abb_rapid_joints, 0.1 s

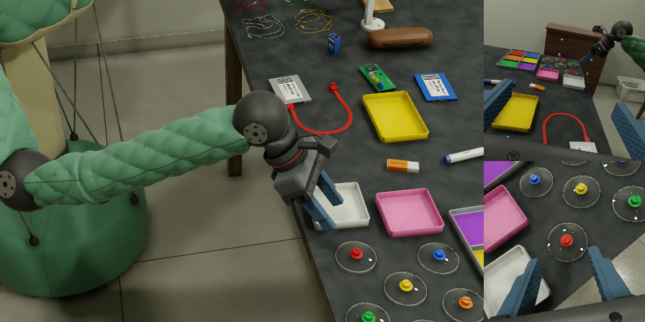R joints 52 17 -27 81 -146 84 5, 1030 -151 100, 56 21 -80, 36 -93 0, 52. L joints 13 74 -14 127 -88 16 -18, 701 328 229, 71 -69 -11, -70 -71 -4, 110. Torso joints 567. Camera 1437 -912 966, -46 59 -66, 79 62 0
T_ROB_R: MoveAbsJ [51.8,16.7,-27.4,81.4,-146.4,84.1,5.2], vmax, fine, tool0;
T_ROB_R: g_MoveTo 51.6;
T_ROB_L: MoveAbsJ [13.2,73.8,-14.3,127.2,-88.3,15.7,-17.5], vmax, fine, tool0;
T_ROB_L: g_MoveTo 110.0;
Set_torso [566.5];

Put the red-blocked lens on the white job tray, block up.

T_ROB_R: MoveAbsJ [51.7,16.0,-28.1,78.4,-146.9,81.0,4.5], vmax, fine, tool0;
T_ROB_L: MoveAbsJ [13.3,73.7,-14.3,127.2,-88.4,15.7,-17.4], vmax, fine, tool0;
